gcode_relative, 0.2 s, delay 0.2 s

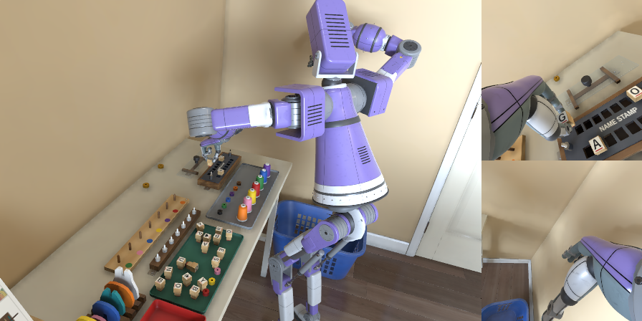R 452 -355 442, 0 0 -100, 100 0 0, 96, tips 15 -12 123, 21 106 124, 4 106 125, -13 107 122. L 423 282 104, 0 0 -100, -82 -57 0, 9, tips 16 -29 124, 17 -60 125, 6 -45 62, -10 -43 55. Base. Camera -760 1061 893, 68 -55 -48, -59 -80 8

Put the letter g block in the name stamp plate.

T2 G91 G1 X-0.5 Y-0.2 Z-10.7 A0.0 B0.0 C0.0 S0.0
